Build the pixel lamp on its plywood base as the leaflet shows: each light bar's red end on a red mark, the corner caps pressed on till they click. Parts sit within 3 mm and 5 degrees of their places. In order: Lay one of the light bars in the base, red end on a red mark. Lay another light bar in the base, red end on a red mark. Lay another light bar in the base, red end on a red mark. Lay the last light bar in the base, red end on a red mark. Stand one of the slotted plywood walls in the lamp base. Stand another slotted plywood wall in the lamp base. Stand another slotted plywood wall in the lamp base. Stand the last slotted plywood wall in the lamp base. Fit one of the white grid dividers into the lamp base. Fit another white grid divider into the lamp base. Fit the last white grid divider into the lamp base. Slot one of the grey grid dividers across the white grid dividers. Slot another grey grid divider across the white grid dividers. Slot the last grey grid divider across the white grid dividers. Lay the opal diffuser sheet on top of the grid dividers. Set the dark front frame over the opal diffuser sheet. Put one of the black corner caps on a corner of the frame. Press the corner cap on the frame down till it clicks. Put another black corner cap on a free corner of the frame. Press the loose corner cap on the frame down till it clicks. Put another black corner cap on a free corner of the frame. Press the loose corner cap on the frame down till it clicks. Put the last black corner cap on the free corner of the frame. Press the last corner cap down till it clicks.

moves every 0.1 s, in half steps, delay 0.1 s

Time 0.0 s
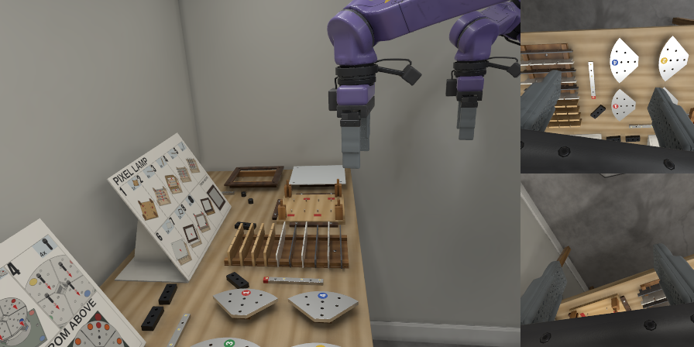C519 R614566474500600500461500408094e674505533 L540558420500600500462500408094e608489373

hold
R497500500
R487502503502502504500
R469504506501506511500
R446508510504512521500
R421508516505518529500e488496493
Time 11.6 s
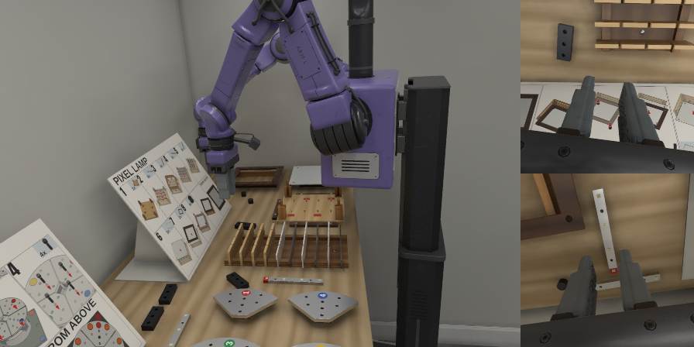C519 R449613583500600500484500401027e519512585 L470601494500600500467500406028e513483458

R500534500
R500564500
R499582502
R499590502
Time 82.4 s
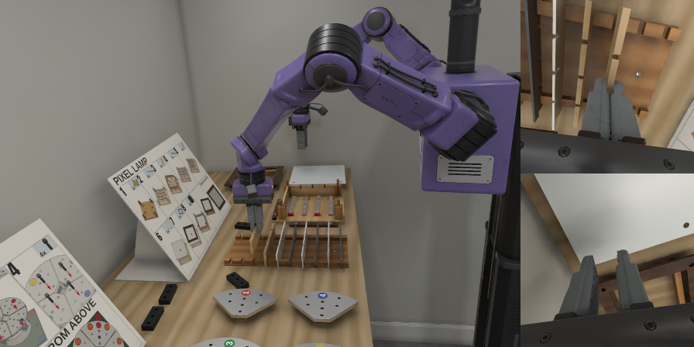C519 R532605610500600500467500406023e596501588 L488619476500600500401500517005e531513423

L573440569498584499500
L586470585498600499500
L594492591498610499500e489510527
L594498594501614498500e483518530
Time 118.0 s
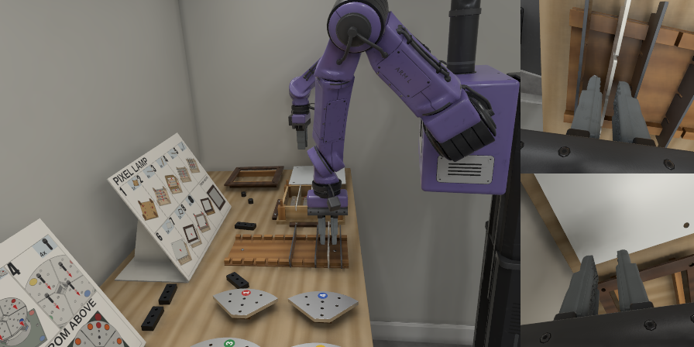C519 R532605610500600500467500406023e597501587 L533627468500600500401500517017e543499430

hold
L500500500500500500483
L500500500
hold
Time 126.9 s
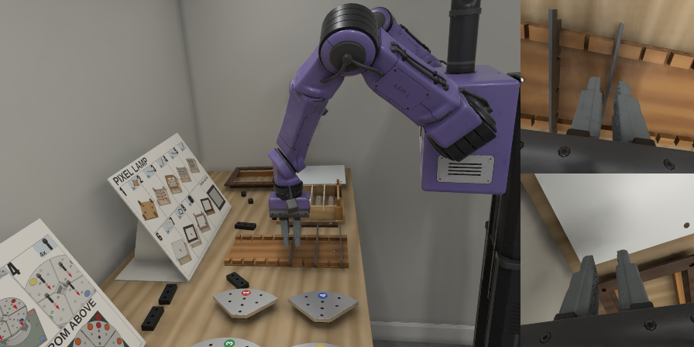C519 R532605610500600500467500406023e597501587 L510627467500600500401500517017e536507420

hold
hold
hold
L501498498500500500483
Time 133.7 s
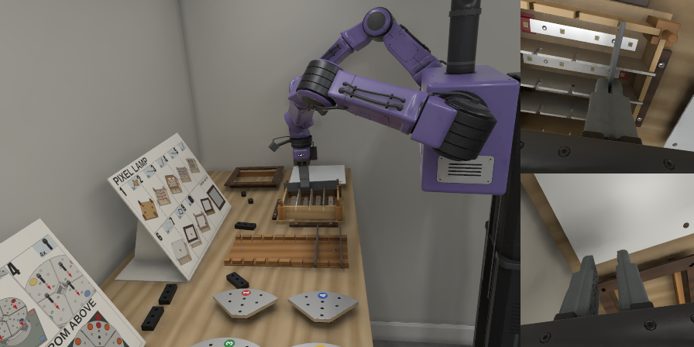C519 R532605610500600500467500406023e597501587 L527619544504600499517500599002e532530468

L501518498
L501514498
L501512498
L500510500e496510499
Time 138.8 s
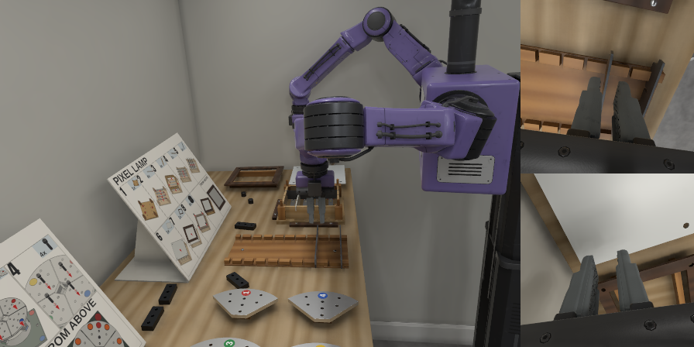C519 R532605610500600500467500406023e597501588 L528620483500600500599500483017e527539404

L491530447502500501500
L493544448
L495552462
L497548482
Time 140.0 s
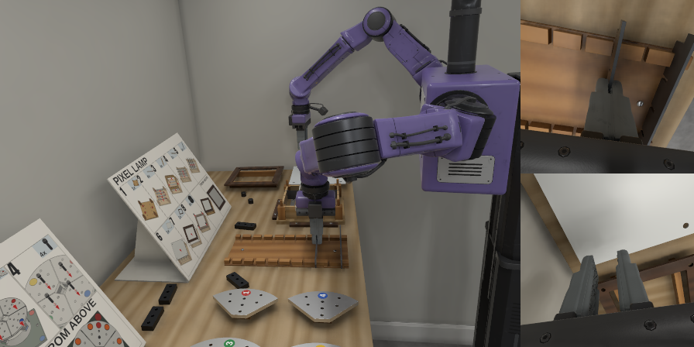C519 R532605610500600500467500406023e597501588 L526630474500600500598500483002e530544396

hold
hold
L500480500
L500458500e508488491
L500422500e514474486
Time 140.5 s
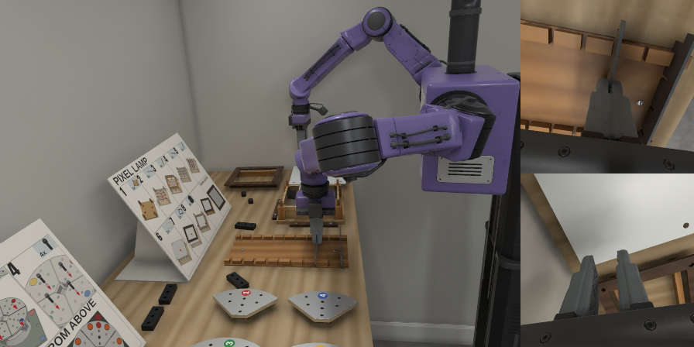C519 R532605610500600500467500406023e597501588 L526629474500600500599500483002e530544396

L502400504500496500500e516464487
L500392528500478500500
L500400557498458499500
L499432594498432499500
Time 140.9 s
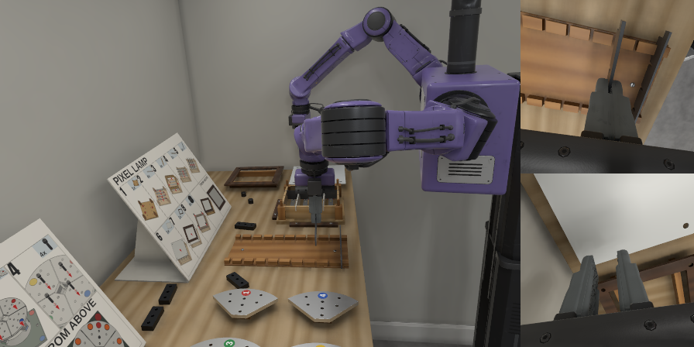C519 R532605610500600500467500406023e596501588 L526613476499600501599501489002e532539394

L497464618498412499500
L497490634500400500500e464450643
L498498640502394501500e474458646
L499500641502394501500e486466648
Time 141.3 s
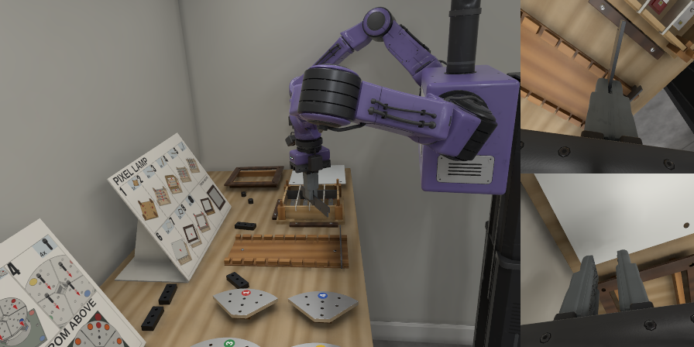C519 R532605610500600500467500406023e597501587 L526607495500600499593500536002e527528412

L499500641502394501500
L497502641502394501500
L496506638503396503500
L498524624503408503500
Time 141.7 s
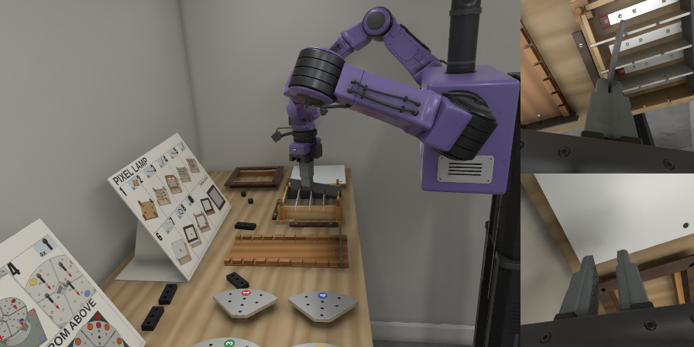C519 R532605610500600500467500406023e596501587 L525607518500600499556501583002e525522437

L498544601503424503500
L499556566503450500500e508534573
L496556533503472500500
L497540510
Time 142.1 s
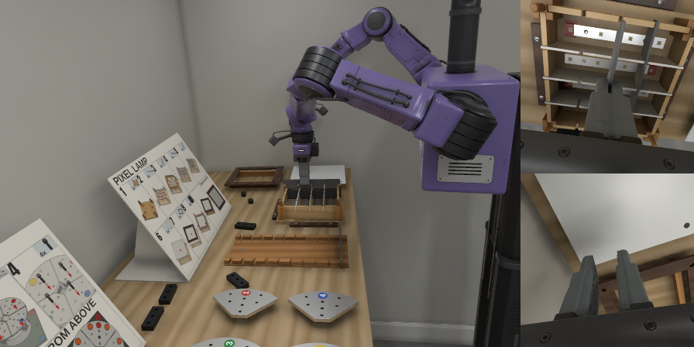C519 R532605610500600500467500406023e596501587 L525613534500600499519501598002e529523457

hold
hold
hold
hold
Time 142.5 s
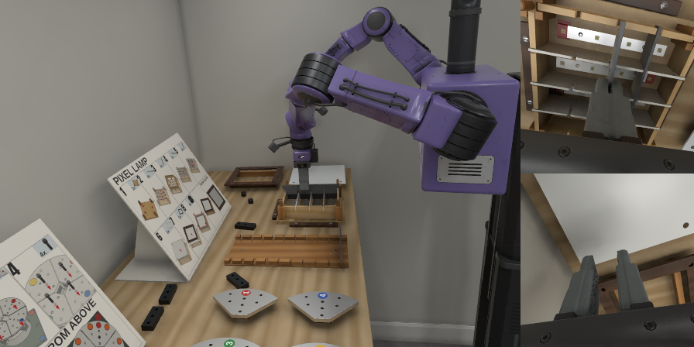C519 R532605610500600500467500406023e596501587 L525617534500600500516500599002e529526459

hold
L500504500
L500504500500502500500
L500506500
L500506500
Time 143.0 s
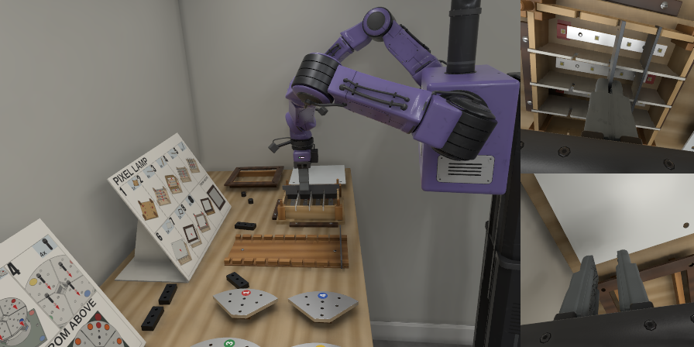C519 R532605610500600500467500406023e596501588 L525617534500600500516500599002e529526459

L501510498
L501512498
L501516498
L500518500
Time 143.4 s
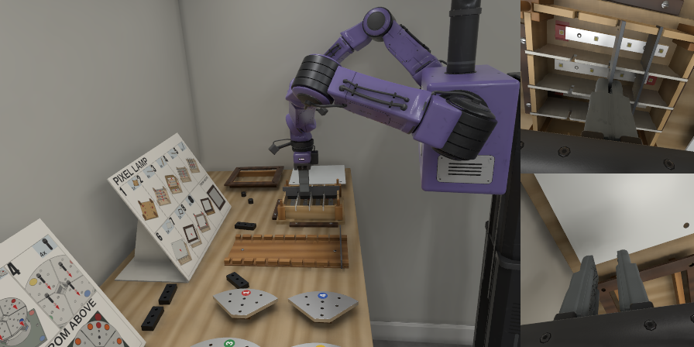C519 R532605610500600500467500406023e596501588 L525619534500600500517500599002e528527459

L500516500
L500512500
L500510500
L500510500
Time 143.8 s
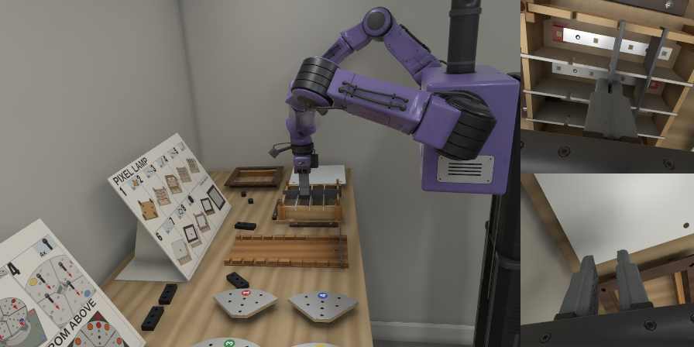C519 R532605610500600500467500406023e596501588 L525621534500600500517500599002e528528460

L500508500
hold
hold
hold
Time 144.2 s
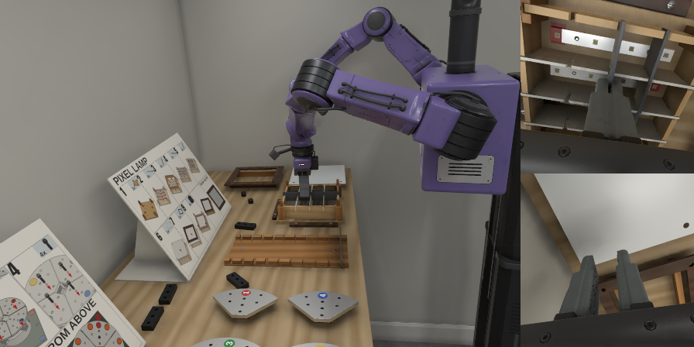C519 R532605610500600500467500406023e596501588 L525623534500600500517500599002e528529460

L501506498
L501512498
L500518500
L500516500
hold
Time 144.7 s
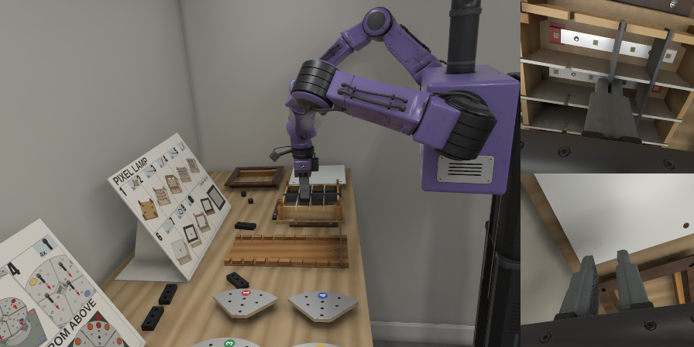C519 R532605610500600500467500406023e596501588 L525624534500600500517500599002e528530460

hold
hold
hold
L500502500498500499510
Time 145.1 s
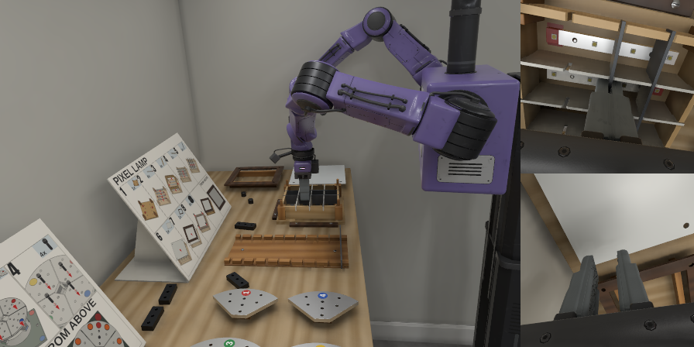C519 R532605610500600500467500406023e596501588 L525625534500600500517500599002e528530461

hold
hold
hold
hold
hold
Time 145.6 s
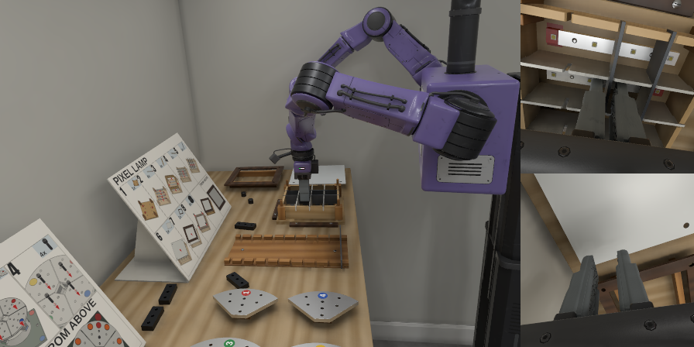C519 R532605610500600500467500406023e596501588 L525626534500600499517500599012e528530461

L500486500500500500505
L500470500
L500450500
L500438500
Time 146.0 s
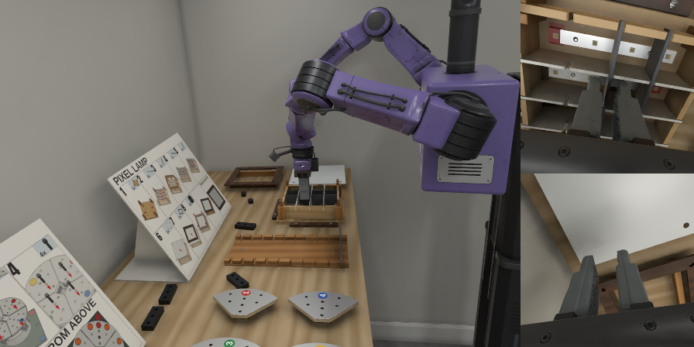C519 R532605610500600500467500406023e596501588 L525623534500600500517500599017e528530461

L501440498
L500450500
L501470498
Le499498494
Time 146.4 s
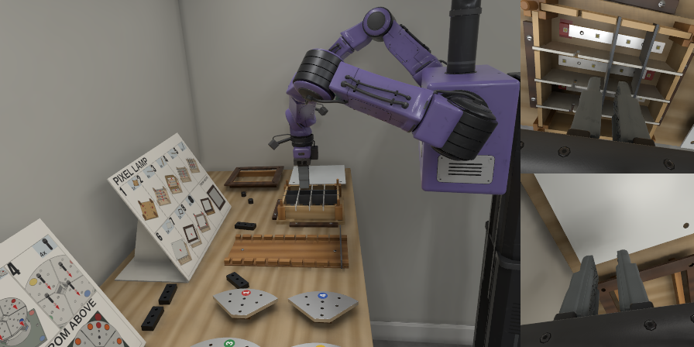C519 R532605610500600500467500406023e596501588 L525614534500600500517500599017e529524459

L500496500
hold
hold
hold
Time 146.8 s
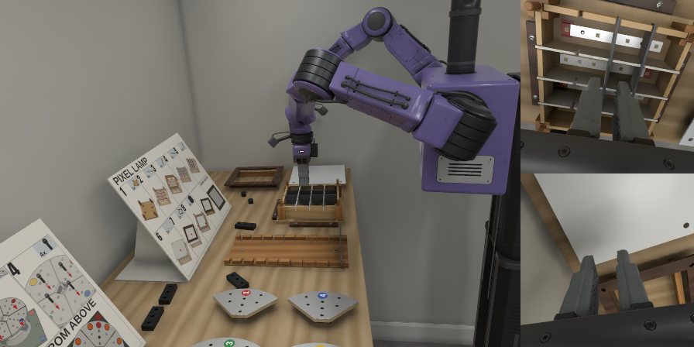C519 R532605610500600500467500406023e597501588 L525613534500600499517500599017e529524458

B496500500
B486500500
B470500500
B455500500
B444500500
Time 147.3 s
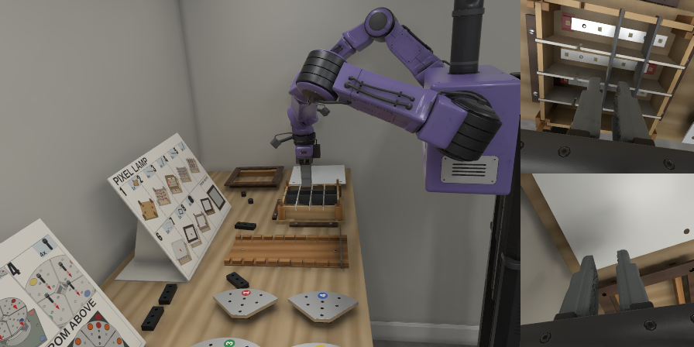C519 R535606609500600500467500406023e601501586 L528614533501600499517501599017e534524456

B438500500
B436500500
B440500500
B449500500
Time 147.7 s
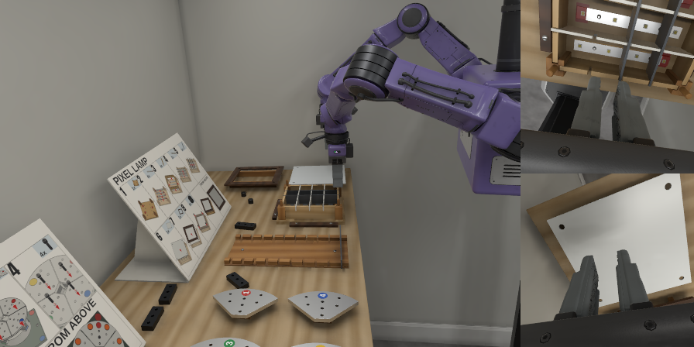C519 R559605600499600500467500406023e623501578 L552613525500600500517500599017e556524448

B463500500
L496502502500500500500 B479500500
hold
hold
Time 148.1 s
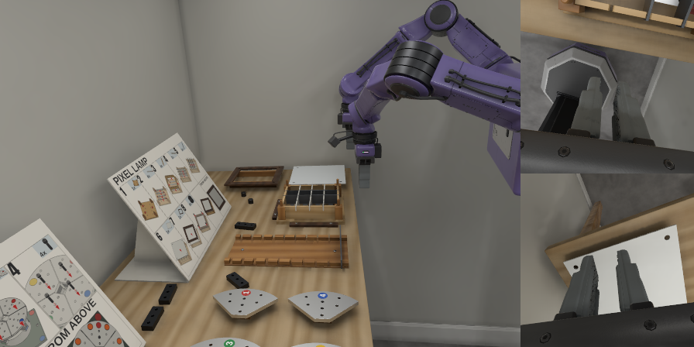C519 R574605595499600500467500406023e639501573 L568612519500600500517500599017e571524443

hold
hold
hold
hold
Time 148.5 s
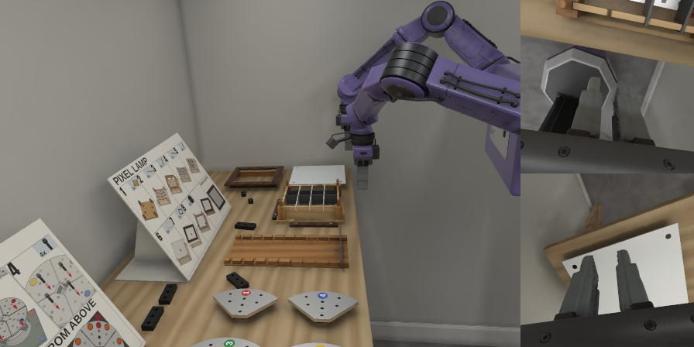C519 R573606595500600500467500406023e639501573 L566613520500600499517501599017e571524443

hold
hold
L491500482500488500500
L483498461500472500500
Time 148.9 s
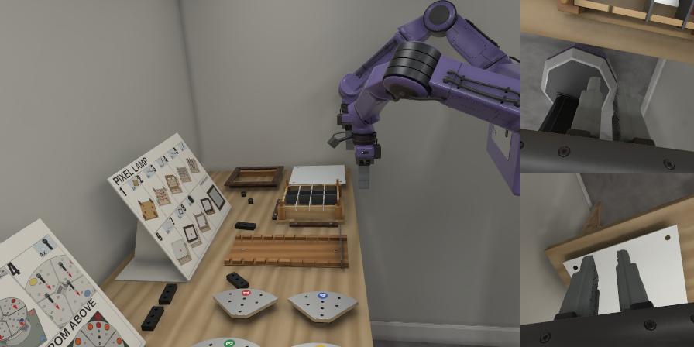C519 R574605595500600500467500406023e639501573 L567613520500600500517500599017e571524443

L468496425500450500500
L457496401500434500500
L447496380500420500500e499460409
L444496372500414500500
